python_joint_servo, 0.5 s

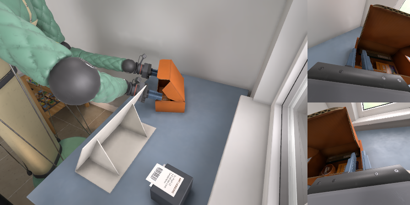R joints 60 25 -119 95 -21 -86 125, 735 -60 103, 95 -11 -28, -12 -99 -2, 18. L joints -1 15 -22 97 -35 -23 52, 760 161 104, 96 -10 -28, -10 -100 1, 18. Torso joints 925. Base. Camera 695 -822 700, 1 77 -64, 100 -4 -4
right.servo_j([1.042, 0.429, -2.073, 1.657, -0.366, -1.509, 2.187])
right.gripper.move(0.018)
left.servo_j([-0.024, 0.267, -0.392, 1.686, -0.607, -0.399, 0.900])
left.gripper.move(0.018)
torso.move(0.925)
base.move(0.000, 0.000, 0.000)

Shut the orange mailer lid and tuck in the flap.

right.servo_j([1.028, 0.443, -2.086, 1.758, -0.384, -1.604, 2.166])
left.servo_j([-0.112, 0.294, -0.383, 1.798, -0.613, -0.427, 0.896])
